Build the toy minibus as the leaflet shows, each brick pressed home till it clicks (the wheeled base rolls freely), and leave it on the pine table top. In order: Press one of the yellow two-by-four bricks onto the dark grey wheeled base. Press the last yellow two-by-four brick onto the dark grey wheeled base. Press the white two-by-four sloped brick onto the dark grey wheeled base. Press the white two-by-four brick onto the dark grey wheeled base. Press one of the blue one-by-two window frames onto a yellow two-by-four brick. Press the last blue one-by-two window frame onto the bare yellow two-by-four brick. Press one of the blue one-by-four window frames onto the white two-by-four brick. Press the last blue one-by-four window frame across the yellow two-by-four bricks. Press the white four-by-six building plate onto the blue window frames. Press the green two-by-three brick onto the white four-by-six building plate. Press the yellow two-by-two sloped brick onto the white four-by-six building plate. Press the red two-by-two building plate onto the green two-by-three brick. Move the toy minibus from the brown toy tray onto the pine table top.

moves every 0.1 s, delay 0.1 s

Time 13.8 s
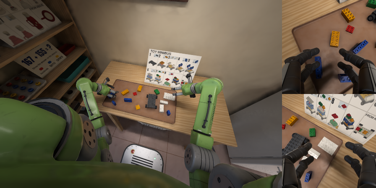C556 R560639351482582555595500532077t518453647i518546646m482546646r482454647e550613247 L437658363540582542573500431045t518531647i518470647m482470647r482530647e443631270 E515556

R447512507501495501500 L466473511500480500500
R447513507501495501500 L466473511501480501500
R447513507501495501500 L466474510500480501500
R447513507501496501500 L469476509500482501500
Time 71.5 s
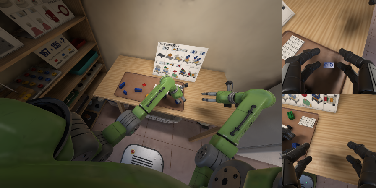C556 R611635334501582557600500499088t518448647i518551647m482551647r482449647e560609246 L571656347562578510516500401044t518530647i518471646m482471646r482529646e478619286 E515556

L499499500i500499500
R498499500
hold
L499499500
hold
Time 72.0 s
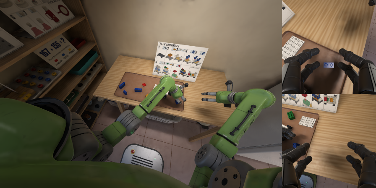C556 R611635334501582557600500499088t518448647i518551647m482551647r482449647e560609246 L571656347562578510516500401045t518531647i518470647m482470647r482530647e478619286 E515556

hold
hold
L498502499
L498506499
L498512499
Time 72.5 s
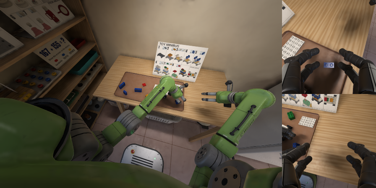C556 R611635334501582557600500499088t518448647i518551647m482551647r482449647e560609246 L571657347562578510516500401045t518531647i518470647m482470647r482530647e478619286 E515556

L499515500
L499518500
L499517500t500497500i500503500m500503500r500497500
L498514499t500495500i500505500m500505500r500495500
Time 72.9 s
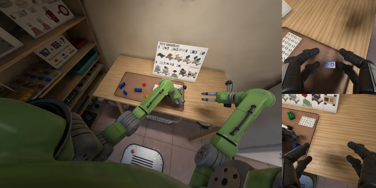C556 R611635334501582557600500499088t518448647i518551647m482551647r482449647e560609246 L571664347562578510515500401045t518530647i518470647m482470647r482530647e478621286 E515556

L499509499t500495500i500505500m500505500r500495500
Lt500495500i500505500m500505500r500495500
L499501499t500495500i500505500m500505500r500495500
Lt500498500i500502500m500502500r500498500
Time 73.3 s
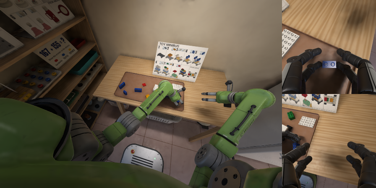C556 R611635334501582557600500499088t518448647i518551647m482551647r482449647e560609246 L571667347562578510516500401033t518524647i518476647m482476647r482524647e478623285 E515556

Lt500492498i500511497m500511497r500489497
Lt500486495i500521492m500522492r500478492
Lt500482492i500525489m500527488r500473488
Lt500505502i500493503m500501500r500499500
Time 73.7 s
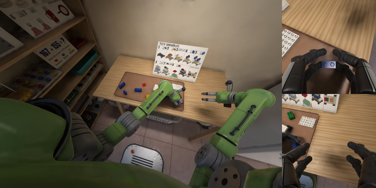C556 R611635334501582557600500499088t518448647i518551647m482551647r482449647e560609246 L571667347562578510516500401005t518512643i518491642m482479646r482521646e478623285 E515556

hold
L498499499500499500500
L495496501500497500500m500502500r500498500
L491493504500494500500m500503500r500497500
